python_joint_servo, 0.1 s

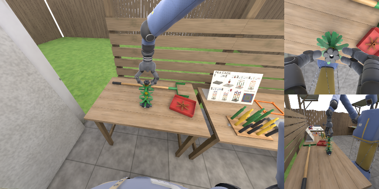R joints 138 8 -142 109 -37 34 -88, 720 -23 259, -1 0 -100, 3 -100 0, 56, tips 0 -40 165, 15 39 166, -15 38 166. Torso joints 627. Base. Head 1 43. Camera 139 -1 688, 73 2 -68, 2 -100 0
arm.servo_j([2.411, 0.140, -2.479, 1.894, -0.638, 0.596, -1.535])
arm.gripper.move(0.056)
arm.move_thumb(0.000, -0.040, 0.165)
arm.move_index(0.015, 0.039, 0.166)
arm.move_middle(-0.015, 0.038, 0.166)
torso.move(0.627)
base.move(0.000, 0.000, 0.000)
head.move(0.022, 0.750)

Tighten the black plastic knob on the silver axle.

arm.servo_j([2.444, 0.097, -2.541, 1.900, -0.547, 0.608, -1.950])
arm.gripper.move(0.053)
arm.move_thumb(0.000, -0.038, 0.162)
arm.move_index(0.015, 0.038, 0.165)
arm.move_middle(-0.015, 0.037, 0.165)
torso.move(0.628)
head.move(0.020, 0.751)
